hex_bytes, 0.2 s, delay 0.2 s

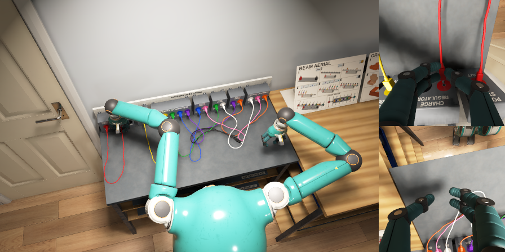R 430 1240 677, -1 100 -1, -99 -1 -11, 27, tips 0 -22 145, 12 22 147, -12 22 147. L -334 1303 782, -2 100 9, -100 -1 -9, 5, tips 0 13 145, 12 -10 147, -12 -9 146. Base. Camera 1384, 2 85 53, 100 -2 0

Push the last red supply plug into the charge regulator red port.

800800800800800800C8A8008008008008008008008008007F480180F800800800FFF800800800800800800800800800800800800
